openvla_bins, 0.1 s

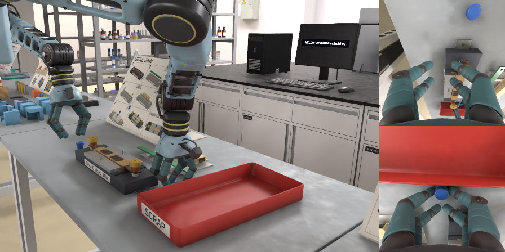R -40 138 866, -6 94 35, -79 16 -59, 19, tips 18 -18 131, 19 17 131, -19 9 128, -19 -9 128. L -336 17 1026, 15 99 6, 79 -16 60, 33, tips 18 25 131, 19 -24 131, -19 -24 131, -19 24 131. Base. Camera 1232, 0 -96 -27

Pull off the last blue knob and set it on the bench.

128 124 127 128 128 128 87 128 126 128 128 129 128 128 129 128 128 127 128 132 129 124 128 128 128 75 128 128 128 128 128 128 128 128 128 128 128 128 128 128 128
